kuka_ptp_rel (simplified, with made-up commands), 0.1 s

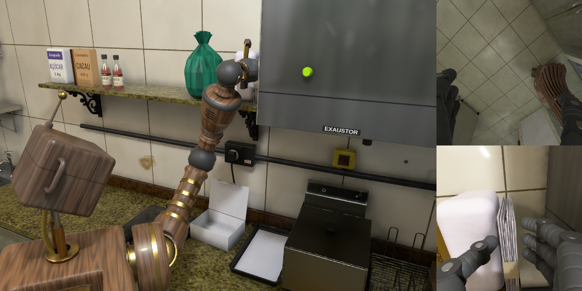R joints 125 35 81 -16 -107 66, 324 -656 756, 70 -71 -4, -71 -70 0, 30, tips 0 -24 145, 23 24 147, 0 24 147, -23 24 147. L joints -3 135 68 -47 102 -106, 424 602 371, 0 0 -100, 0 -100 0, 126, tips 0 76 145, 23 -74 147, 0 -74 147, -23 -74 147. Torso joints 752. Camera -728 -150 888, 89 -31 -34, -33 -95 0

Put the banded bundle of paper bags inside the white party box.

R: PTP_REL {A1 -0.17, A2 0.26, A3 -0.47, A4 0.33, A5 0.56, A6 0.23}
R: GRIP(31.4)
